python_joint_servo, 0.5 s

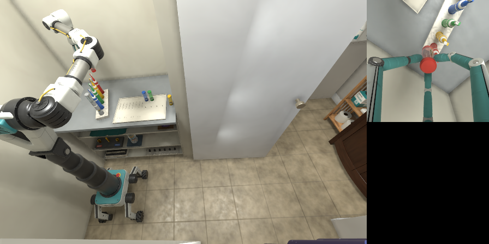R joints 97 15 -84 71 94 -99 -43, 676 -31 350, -1 2 -100, -18 98 2, 26, tips 0 -19 199, 16 10 199, -17 10 199. Torso joints 487. Base. Camera -407 -776 998, 59 7 -81, -2 -100 -9
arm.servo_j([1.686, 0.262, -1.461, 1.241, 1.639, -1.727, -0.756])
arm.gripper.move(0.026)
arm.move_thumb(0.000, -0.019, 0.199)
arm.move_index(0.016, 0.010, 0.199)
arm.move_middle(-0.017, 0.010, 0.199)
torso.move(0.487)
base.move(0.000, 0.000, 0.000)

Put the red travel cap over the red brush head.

arm.servo_j([1.667, 0.113, -1.474, 1.082, 1.609, -1.691, -0.770])
arm.gripper.move(0.011)
arm.move_thumb(0.000, -0.007, 0.195)
arm.move_index(0.000, 0.000, 0.193)
arm.move_middle(0.001, -0.001, 0.192)
torso.move(0.486)
